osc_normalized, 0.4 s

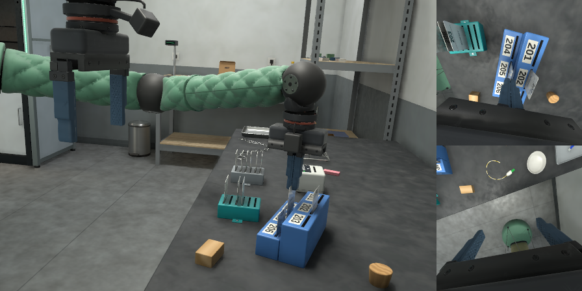R 687 -19 287, 0 0 -100, 0 -100 0, 110. L 946 307 127, 0 0 -100, 98 -20 0, 0. Camera 973 -468 392, -23 94 -24, 97 25 5

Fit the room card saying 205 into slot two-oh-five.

[0.000, 0.000, 0.000, 0.000, 0.000, 0.000, -1.00, -0.004, -0.001, -0.167, 0.000, 0.000, 0.000, 1.00]
